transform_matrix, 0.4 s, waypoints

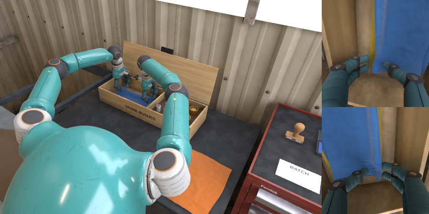R 649 58 50, 17 -3 -99, 96 -20 17, 27, tips 0 -23 145, 12 21 146, -12 21 146. L 694 245 47, 18 -3 -98, -96 20 -18, 27, tips 0 23 145, 12 -21 147, -12 -21 146. Base. Camera -280 -339 789, 74 27 -62, 36 -93 2
right matrix: 0.206 0.964 0.169 0.649 0.978 -0.204 -0.031 0.058 0.005 0.172 -0.985 0.050; gripper: 0.027; thumb: 0.000 -0.023 0.145; index: 0.012 0.021 0.146; middle: -0.012 0.021 0.146
left matrix: -0.206 -0.962 0.179 0.694 -0.979 0.204 -0.029 0.245 -0.008 -0.181 -0.983 0.047; gripper: 0.027; thumb: 0.000 0.023 0.145; index: 0.012 -0.021 0.147; middle: -0.012 -0.021 0.146
base: 0.000 0.000 0.000

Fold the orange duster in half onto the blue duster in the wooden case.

right matrix: 0.204 0.935 0.291 0.660 0.979 -0.196 -0.058 0.057 0.002 0.296 -0.955 0.053; gripper: 0.031; thumb: 0.000 -0.025 0.145; index: 0.012 0.023 0.146; middle: -0.012 0.023 0.146
left matrix: -0.205 -0.927 0.313 0.701 -0.979 0.195 -0.061 0.243 -0.004 -0.319 -0.948 0.051; gripper: 0.031; thumb: 0.000 0.025 0.145; index: 0.012 -0.023 0.147; middle: -0.012 -0.023 0.146
